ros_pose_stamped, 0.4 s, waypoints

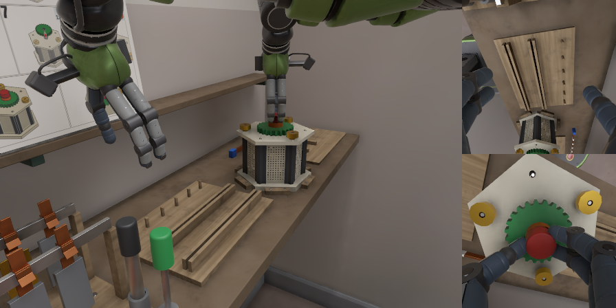R 449 9 158, -5 5 -100, -51 86 7, 20, tips 0 -19 144, 12 18 146, -12 18 146. L 474 402 203, -3 -21 -98, 99 -14 0, 99, tips 0 59 146, 12 -58 147, -12 -57 147. Base. Camera 102 666 351, 55 -75 -36, -81 -58 -3
right_pose: {position: {x: 0.4486, y: 0.0094, z: 0.1583}, orientation: {x: 0.267, y: -0.963, z: -0.033, w: 0.018}}
right_gripper: {position: 0.0195}
right_thumb: {thumb_x: 0.0000, thumb_y: -0.0186, thumb_z: 0.1438}
right_index: {index_x: 0.0115, index_y: 0.0180, index_z: 0.1459}
right_middle: {middle_x: -0.0115, middle_y: 0.0181, middle_z: 0.1459}
left_pose: {position: {x: 0.4738, y: 0.4017, z: 0.2025}, orientation: {x: 0.752, y: 0.651, z: -0.080, w: 0.069}}
left_gripper: {position: 0.0992}
left_thumb: {thumb_x: 0.0000, thumb_y: 0.0587, thumb_z: 0.1457}
left_index: {index_x: 0.0115, index_y: -0.0576, index_z: 0.1466}
left_middle: {middle_x: -0.0115, middle_y: -0.0575, middle_z: 0.1469}
base: {forward: 0.0000, left: 0.0000, turn_left: 0.000}

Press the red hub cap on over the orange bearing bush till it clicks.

right_pose: {position: {x: 0.4486, y: 0.0094, z: 0.1423}, orientation: {x: 0.268, y: -0.963, z: -0.026, w: 0.016}}
right_gripper: {position: 0.0049}
right_thumb: {thumb_x: 0.0000, thumb_y: 0.0079, thumb_z: 0.1311}
right_index: {index_x: 0.0115, index_y: -0.0037, index_z: 0.1370}
right_middle: {middle_x: -0.0115, middle_y: -0.0034, middle_z: 0.1377}
left_pose: {position: {x: 0.4746, y: 0.4021, z: 0.2020}, orientation: {x: 0.752, y: 0.651, z: -0.081, w: 0.069}}
left_gripper: {position: 0.0997}
left_thumb: {thumb_x: 0.0000, thumb_y: 0.0589, thumb_z: 0.1457}
left_index: {index_x: 0.0115, index_y: -0.0580, index_z: 0.1465}
left_middle: {middle_x: -0.0115, middle_y: -0.0577, middle_z: 0.1468}
base: {forward: 0.0004, left: 0.0003, turn_left: 0.000}
